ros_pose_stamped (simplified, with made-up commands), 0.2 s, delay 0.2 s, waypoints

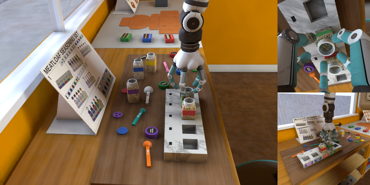R 483 -38 129, 1 -1 -100, -15 99 -1, 58, tips 0 -37 147, 35 -11 146, 22 30 146, -22 30 147, -35 -11 146. Base. Camera 671 837 660, -1 -85 -53, -100 4 -4
pose: {position: {x: 0.4826, y: -0.0378, z: 0.1293}, orientation: {x: -0.075, y: 0.997, z: -0.005, w: 0.003}}
gripper: {position: 0.0581}
thumb: {thumb_x: 0.0000, thumb_y: -0.0368, thumb_z: 0.1470}
index: {index_x: 0.0355, index_y: -0.0106, index_z: 0.1461}
middle: {middle_x: 0.0220, middle_y: 0.0301, middle_z: 0.1465}
ring: {ring_x: -0.0217, ring_y: 0.0301, ring_z: 0.1467}
little: {little_x: -0.0348, little_y: -0.0113, little_z: 0.1463}
base: {forward: 0.0000, left: 0.0000, turn_left: 0.000}

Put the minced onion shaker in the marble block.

pose: {position: {x: 0.5193, y: -0.0568, z: 0.1495}, orientation: {x: -0.075, y: 0.997, z: -0.005, w: 0.002}}
gripper: {position: 0.0584}
index: {index_x: 0.0354, index_y: -0.0104, index_z: 0.1461}
middle: {middle_x: 0.0223, middle_y: 0.0304, middle_z: 0.1462}
ring: {ring_x: -0.0212, ring_y: 0.0297, ring_z: 0.1466}
little: {little_x: -0.0351, little_y: -0.0115, little_z: 0.1462}
